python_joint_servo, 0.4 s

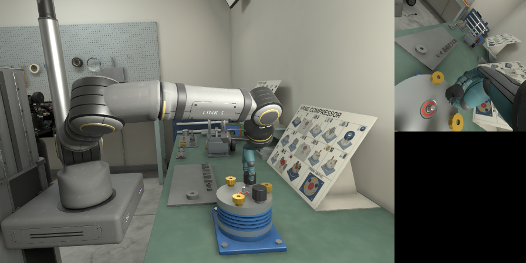R joints 62 63 78 82 -26 71 -75, 508 -35 131, 0 -1 -100, 13 99 -1, 25, tips 12 20 104, 20 58 105, 4 57 105. Torso joints 486. Base. Camera 363 -605 368, 2 98 -20, 100 -3 -4
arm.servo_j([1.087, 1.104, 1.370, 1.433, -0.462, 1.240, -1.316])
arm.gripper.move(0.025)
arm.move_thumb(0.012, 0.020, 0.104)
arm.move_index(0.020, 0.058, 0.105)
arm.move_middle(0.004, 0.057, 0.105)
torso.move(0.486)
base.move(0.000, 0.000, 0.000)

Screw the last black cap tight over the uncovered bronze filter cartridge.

arm.servo_j([1.272, 0.517, 1.221, 1.979, -0.353, 0.416, -0.313])
arm.gripper.move(0.010)
arm.move_thumb(0.016, 0.053, 0.090)
arm.move_index(0.018, 0.042, 0.099)
arm.move_middle(0.004, 0.041, 0.098)
